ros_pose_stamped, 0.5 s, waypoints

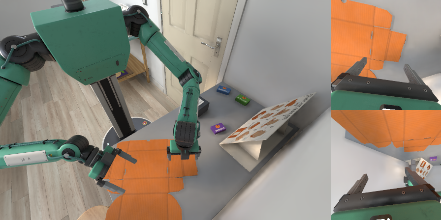R 601 -137 989, 68 50 -54, -68 69 -23, 110. L 646 95 905, 0 -1 -100, 57 82 0, 110. Base. Camera 848 -106 1557, -56 35 -75, 58 81 -5
right_pose: {position: {x: 0.6013, y: -0.1374, z: 0.9891}, orientation: {x: -0.384, y: 0.788, z: 0.083, w: 0.474}}
right_gripper: {position: 0.1100}
left_pose: {position: {x: 0.6455, y: 0.0955, z: 0.9052}, orientation: {x: 0.296, y: 0.955, z: -0.002, w: 0.002}}
left_gripper: {position: 0.1100}
base: {forward: 0.0000, left: 0.0000, turn_left: 0.000}

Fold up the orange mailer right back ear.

right_pose: {position: {x: 0.5504, y: -0.1638, z: 0.9300}, orientation: {x: -0.047, y: 0.961, z: 0.113, w: 0.249}}
left_pose: {position: {x: 0.6456, y: 0.0954, z: 0.9053}, orientation: {x: 0.296, y: 0.955, z: -0.002, w: 0.002}}
base: {forward: 0.0001, left: 0.0000, turn_left: 0.000}
